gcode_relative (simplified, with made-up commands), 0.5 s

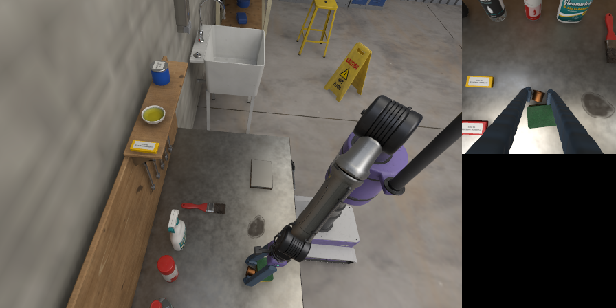R 588 564 28, 21 -1 -98, -8 -100 0, 52. Camera 722 859 1245, 0 -60 -80, -100 -7 6

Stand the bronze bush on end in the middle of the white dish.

G91 G1 X0.8 Y0.2 Z1.1 A0.0 B0.0 C0.0 S26.9
